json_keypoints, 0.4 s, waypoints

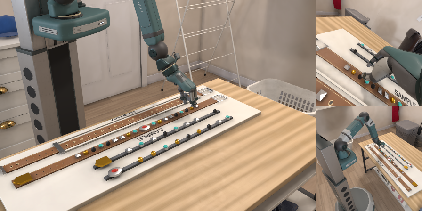R 643 44 786, 6 21 -98, 97 -24 1, 12, tips 15 28 124, 15 66 125, 7 44 74. Base. Camera 1165 -978 1382, -48 74 -47, 84 55 0
{"arm": {"points": [636.2, 19.3, 903.2, 627.7, 47.9, 785.8, 659.2, 40.1, 786.1], "thumb": [15.1, 27.5, 123.9], "index": [15.1, 66.0, 125.0], "middle": [6.6, 44.0, 74.2]}, "base": [0.0, 0.0, 0.000]}

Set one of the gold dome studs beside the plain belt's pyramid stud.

{"arm": {"points": [704.2, -38.4, 905.4, 691.5, -23.7, 785.8, 723.5, -30.2, 786.1], "thumb": [15.1, 26.9, 124.3], "index": [14.8, 67.0, 125.9], "middle": [6.6, 44.0, 73.8]}, "base": [-0.4, 0.0, 0.000]}
